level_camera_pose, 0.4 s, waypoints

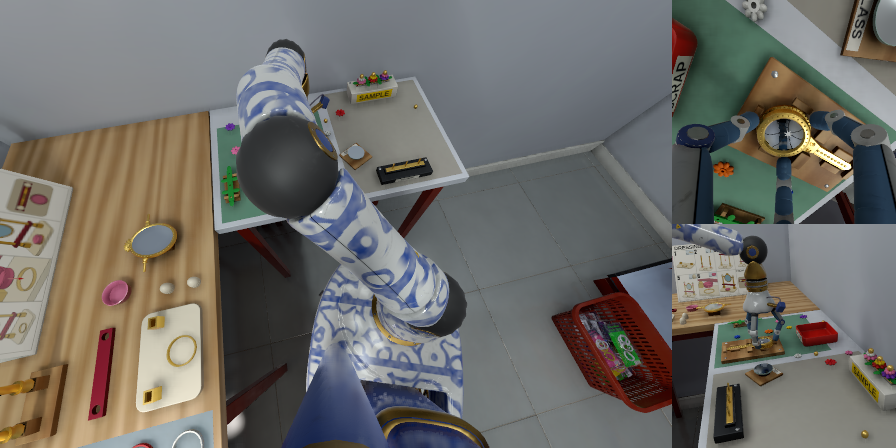R -88 545 448, 2 100 -1, 30 -1 -95, 62, tips 0 -38 147, 34 19 147, -34 19 147. Camera 578, 0 92 39, 100 0 0
R478636362502600499530499405062t500500500i500500500m500500500

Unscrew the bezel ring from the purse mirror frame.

R478636362502600499530499405041t500513497i485492496m515491496
